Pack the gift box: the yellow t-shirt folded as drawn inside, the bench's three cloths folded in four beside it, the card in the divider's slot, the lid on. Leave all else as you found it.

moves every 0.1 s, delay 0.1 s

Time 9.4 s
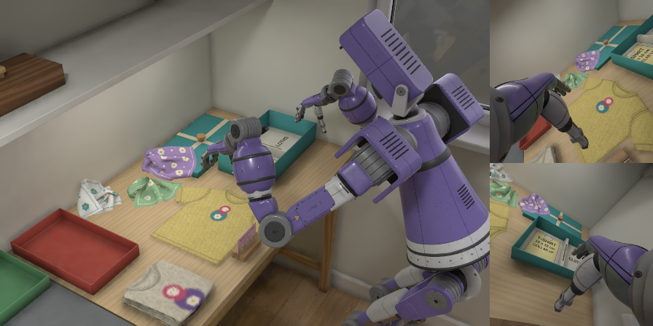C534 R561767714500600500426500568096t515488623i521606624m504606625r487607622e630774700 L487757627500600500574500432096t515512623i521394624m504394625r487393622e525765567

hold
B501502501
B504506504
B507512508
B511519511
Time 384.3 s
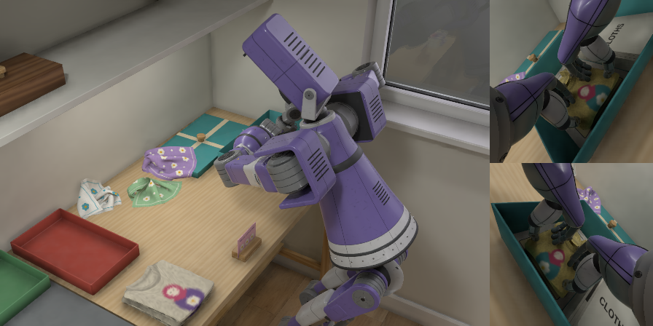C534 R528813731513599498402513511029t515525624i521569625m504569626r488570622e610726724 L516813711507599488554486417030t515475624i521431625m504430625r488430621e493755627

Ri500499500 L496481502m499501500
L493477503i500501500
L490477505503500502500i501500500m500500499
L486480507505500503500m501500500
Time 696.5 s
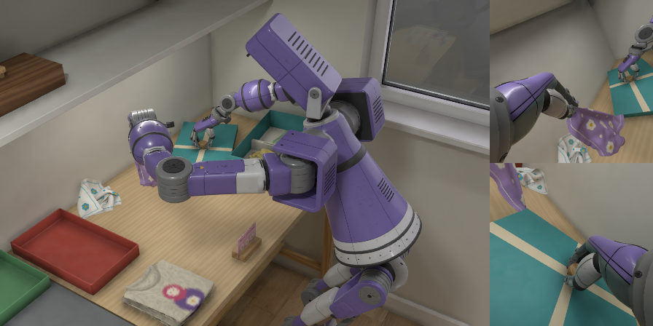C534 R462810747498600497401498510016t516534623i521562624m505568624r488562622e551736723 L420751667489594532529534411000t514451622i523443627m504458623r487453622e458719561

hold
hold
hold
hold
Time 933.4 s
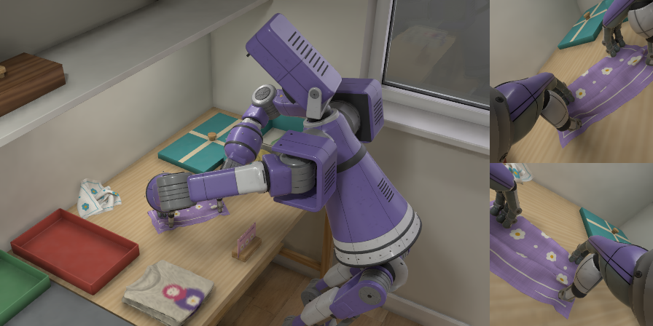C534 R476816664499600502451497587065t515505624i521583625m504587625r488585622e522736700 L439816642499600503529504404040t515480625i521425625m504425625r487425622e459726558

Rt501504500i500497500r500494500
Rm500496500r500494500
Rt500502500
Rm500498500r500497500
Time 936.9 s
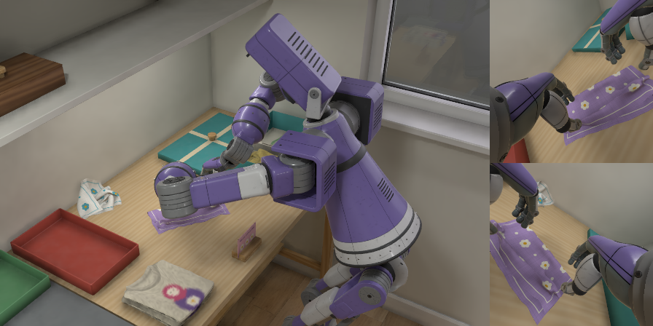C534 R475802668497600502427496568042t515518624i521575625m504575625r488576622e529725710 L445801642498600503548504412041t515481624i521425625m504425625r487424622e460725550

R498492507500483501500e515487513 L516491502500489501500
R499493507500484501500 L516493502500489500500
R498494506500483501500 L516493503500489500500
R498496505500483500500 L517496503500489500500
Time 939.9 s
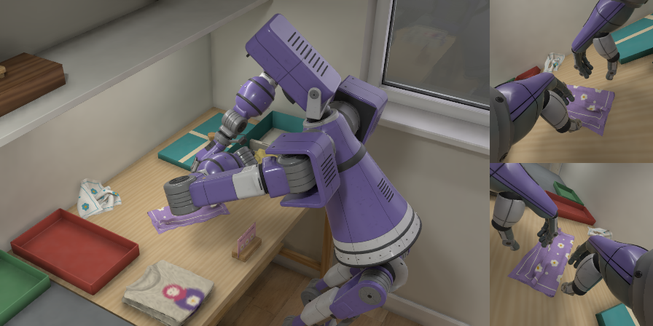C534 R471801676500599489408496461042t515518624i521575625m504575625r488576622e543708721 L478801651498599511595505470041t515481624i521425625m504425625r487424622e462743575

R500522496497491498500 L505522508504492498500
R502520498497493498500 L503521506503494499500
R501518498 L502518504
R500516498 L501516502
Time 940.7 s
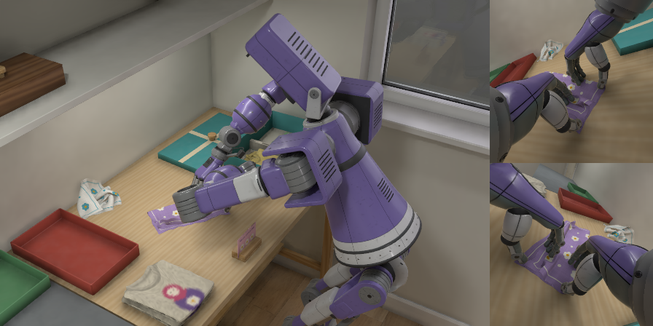C534 R471816673505599485413497450042t515518624i521575625m504575625r488576622e543727721 L480816656499599516598504481041t515481624i521425625m504425625r487424622e466753580

hold
L500502500t499501501
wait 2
R500502500t500505500i500495500m500495500r500495500 L499502500t500496500i500504500m500505500r500505500
R499502499 Lt500495500
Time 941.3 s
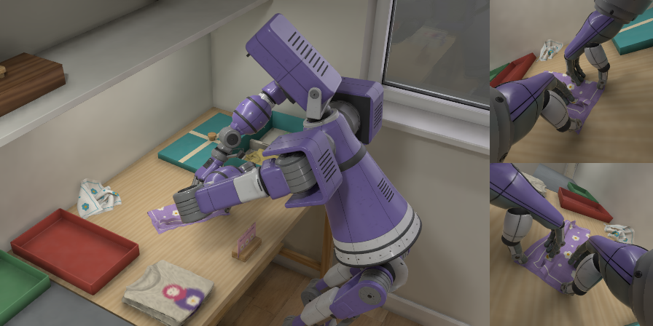C534 R471816673505599485413497451042t515518624i521575625m504575625r488576622e543728721 L480816656499599516598504480041t515481624i521425625m504425625r487424622e466753580

Ri500495500m500495500r500495500 L498502500m500505500r500505500
R499502499t500504500i500495500m500495500r500495500 L498502500t500495500i500503500m500505500r500505500
Rt500504500i500495500r500495500 L497502500t500496500i500503500m500505500r500505500
R499502499t500505500i500495500m500495500r500495500 Lt499495500i500504500m500505500r500506500
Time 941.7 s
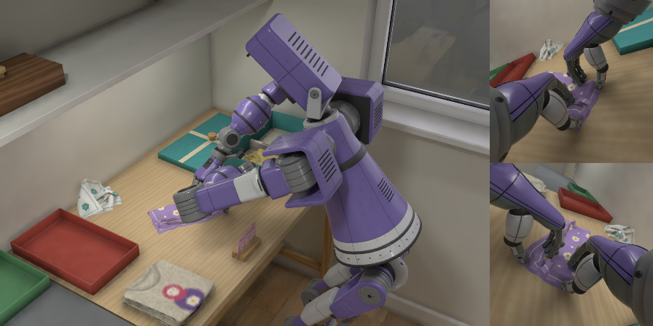C534 R471816673505599485413497451032t515522624i521569625m504569625r488570622e543728721 L479816656500599516598504480033t516477625i521429625m504431625r487430622e466753580

Rt499505500i500495500m500495500r500495500 L498502500t499495500m500505500r500506500
R499502500t499505500i500495500r500495500 L498502500t499495499i500503500m500505500r500506500
R499502500t499505500i500495500m500495500r500495500 L498502500t500495499i500503500m500505500r500506500
R499502500t500505500i500495500m500495500r500495500 L498502500t500495500i500503500m500505500r500506500
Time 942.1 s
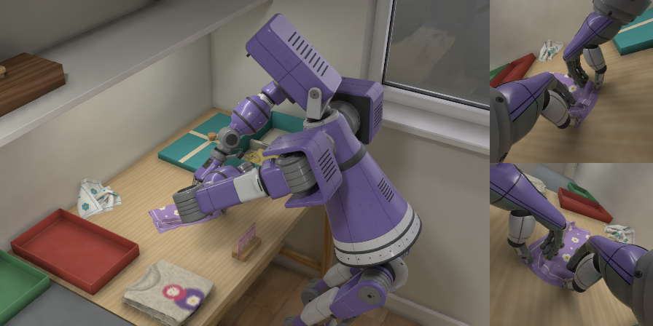C534 R470816673505599485413497450022t515526625i521563625m504563625r488563622e542728720 L479816656499599516598504480022t515472624i521433625m504437625r487437622e466753580

R499502499t500506500i500495500r500495500 L498502500i500503500m500504500r500506500
R499502499t500506500i500495500m500495500r500495500 Lt500497500i500503500m500504500r500506500
Rt499506500i500494500r500494500 L499502500t500495500i500503500m500504500r500506500
R499502500t499506500i500494500m500496501r500494500 L498502500i500503501m500504501r500506500
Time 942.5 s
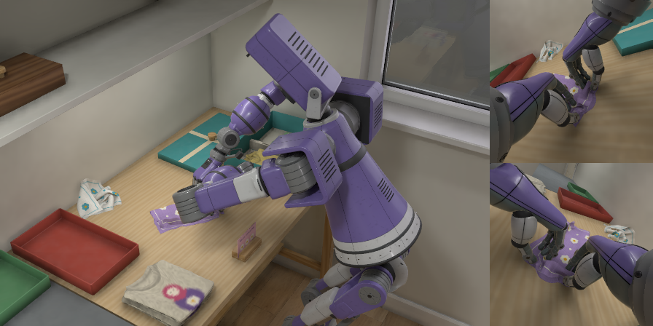C534 R469816673505599485413497450010t516532625i521557626m504558625r488557622e542728720 L478816656499599516598504480014t516468624i521437625m504442625r487444622e466753580

Rt499508499i500493499m500495500r500494500 Lt499495500i500503500m500504500r500506499
R499503499t500502499i500492498m500495500r500494500 L499502499t499495500i500505500m500505500r500506499
R500503500500499500500 Lt499495500i500506500m500505500
Rt502516495i499492497m500497498 Lt500494500m500505500
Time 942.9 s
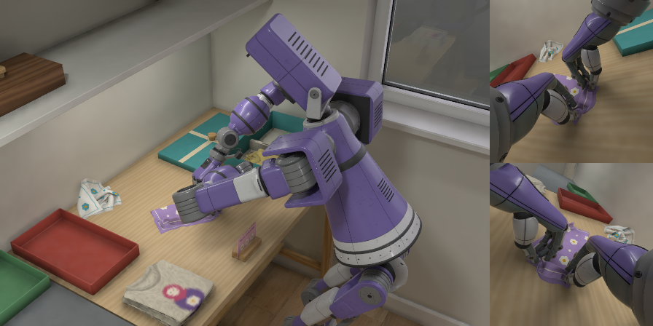C534 R469816672505599485413496451004t515534625i521552626m504554626r488551622e542728720 L477816657499599516598504480006t515464625i521440625m504447625r487450622e466752580

Rt503529489i498487494m501495496 Lt500492500i500506500m500500499
Rt505537483i497482491m501493495 Lt500491499i500507500m500499500
Lt500495499i500507499
Lt500494498m500503499
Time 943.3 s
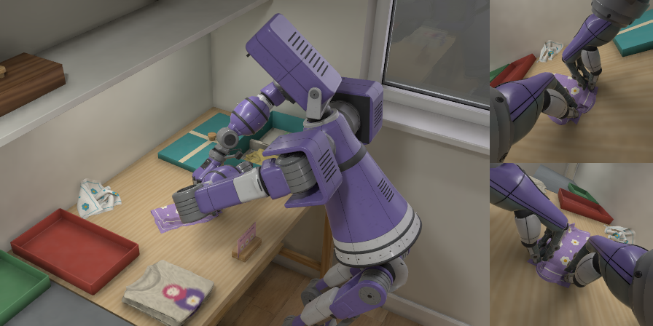C534 R469816672505599485414496450000t515537625i522550625m504552624r488547622e542729720 L477816657499599516598504480000t516461626i521446626m504448625r487453621e466752580

Lt501480494i499512496m500507498
Lt502467487i498518493m501510496
Lt504459481i497522490m501511495
R501500500t504533484 L499501499i498523489m501511494
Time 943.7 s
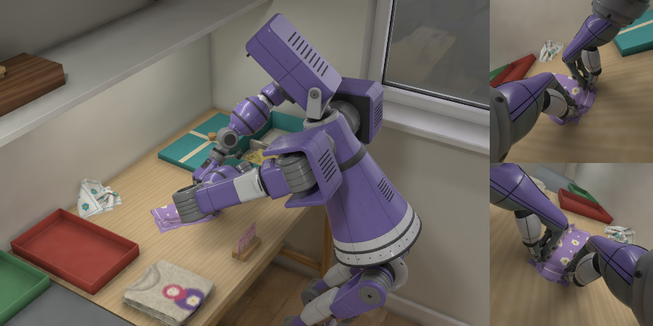C534 R469816672505599485414496450000t515538625i522550626m505552624r488547622e542729720 L477816657499599517598504480000t516460626i522448626m503450626r487453621e466752580

R501497500 L500498499i499524489
R500493501 L500493500t505464482
R500489501e499489501 L500489500m501504498
R500487500 L499487500
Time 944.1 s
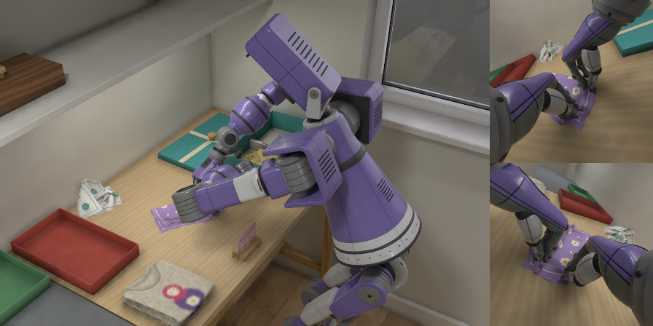C534 R469815672505599485414497450000t514539624i522551626m505552624r488547622e542728720 L477815656500599516598504480000t514454625i522446627m504457622r487453621e466752580

R500487499m500492497 L500487499
R500488500 L500488500e497492501
R500488501 L500488500e497492502
R500490500 L500491500
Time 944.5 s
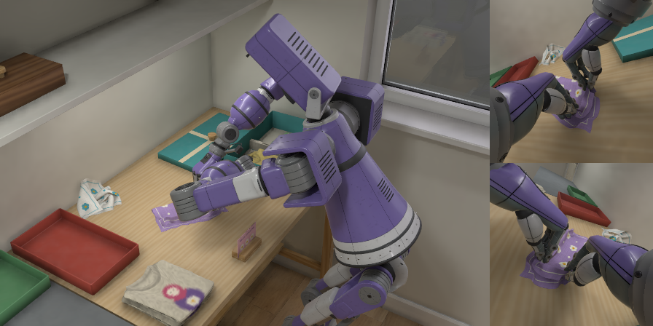C534 R469810672505599485414496450000t514540624i522551626m504551624r488547622e542723721 L477810656499599516598504480000t514453624i523446627m503456623r487453621e465750579

R500494500 L500494500
R499497500
L500499500
R500500500
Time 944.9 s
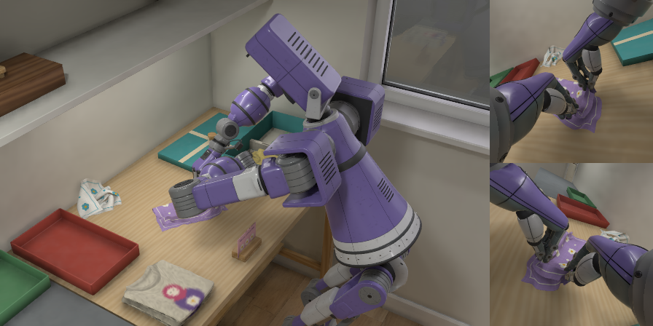C534 R469807672505599485414496450000t514540624i522551626m504551624r488547622e543721721 L477807656499599516598504480000t514453624i523446627m503456623r487453621e464748580

hold
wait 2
R500503500499500500500 L500503500
R500506500499500499500 L500505500
R500510501498499499500 L501508500
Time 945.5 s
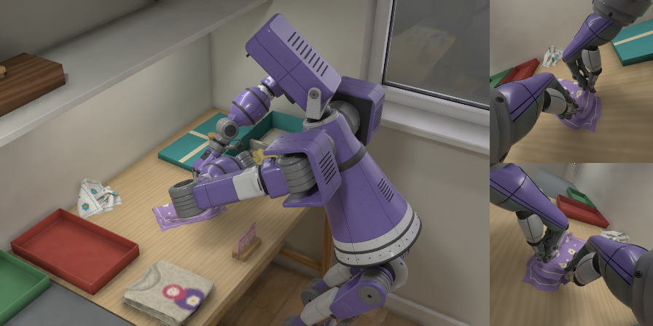C534 R469807672505599484414496450000t514540624i522551626m504551624r488547622e543722721 L477807656499599516598504480000t514453624i523446627m503456623r487453621e464748580

R499511501497498499500 L501510500
R500513501497498498500 L500512500
R500513501497499498500 L500512500
R500510500498499499500 L500509500
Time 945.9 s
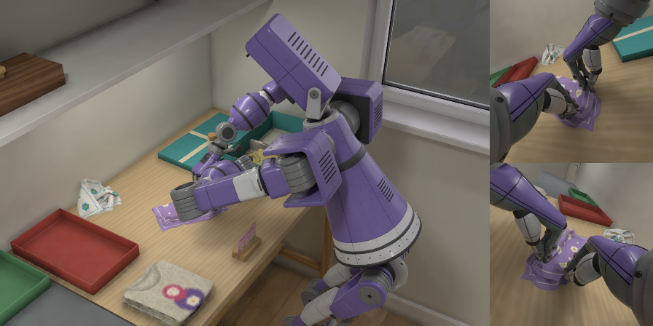C534 R469811672507598481414496448000t514540624i522551626m504551624r488547622e544729721 L477810656499599516598504480000t514453624i523446627m503456623r487453621e465750579

R500507500 L500506500
R499503500
R500502500
hold
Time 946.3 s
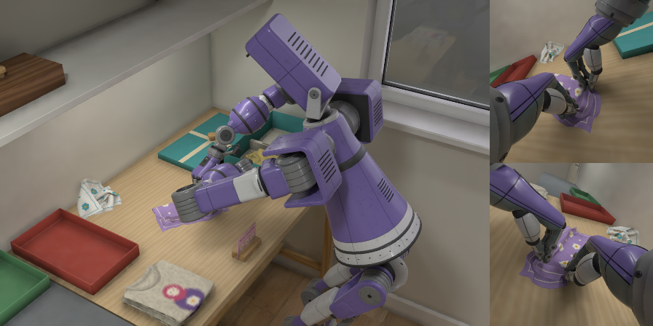C534 R469814672509597479415496447000t514540624i522551626m504551624r488547622e544733721 L477814657499599516598504480000t514452624i523446627m503456623r487453621e466752579

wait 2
Lt505468484i496522490r500499500
L501500499t503482492i498513495m500496500r499491502
Lt501510500i500492500m500479504r499480502
L501499500t501532502i498476500m499467504r499472502
